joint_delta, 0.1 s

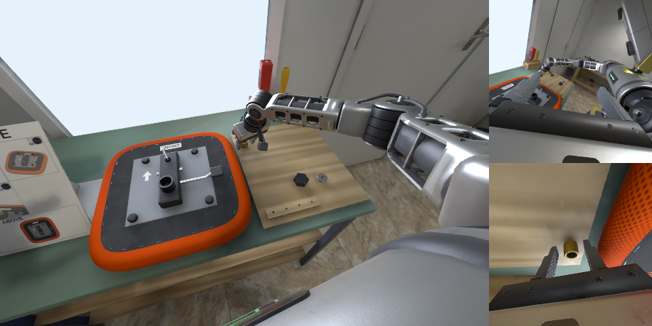R joints 63 37 -79 76 60 -62 31, 574 -211 36, 34 7 -94, -19 98 0, 48. L joints 1 44 48 122 -41 92 -24, 277 279 416, 21 -98 -7, -96 -22 17, 110. Torso joints 468. Base. Head -21 50. Camera 112 -28 517, 60 -23 -77, -36 -93 0

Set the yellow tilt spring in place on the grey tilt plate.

R500499500497501501498460 B500500500
